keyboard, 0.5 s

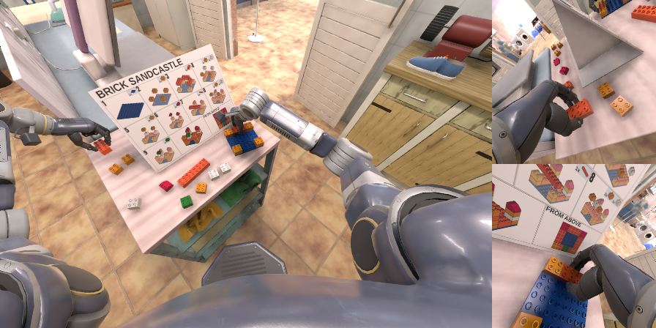R -34 515 510, -1 100 2, -37 -2 93, 25, tips 13 26 123, 22 66 125, 5 67 124, -10 43 56, -22 42 51. L -534 476 388, 0 100 0, -64 0 -77, 25, tips 15 -27 124, 24 -67 125, 6 -68 124, -10 -42 56, -22 -42 51. Base. Camera 1389, 0 84 54, 100 0 0

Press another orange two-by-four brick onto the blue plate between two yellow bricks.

R> a1 r19 w2 i1 z5 thumb -6 -42 17 index 1 24 8 middle 0 22 8 L> d45 r29 s88 x15
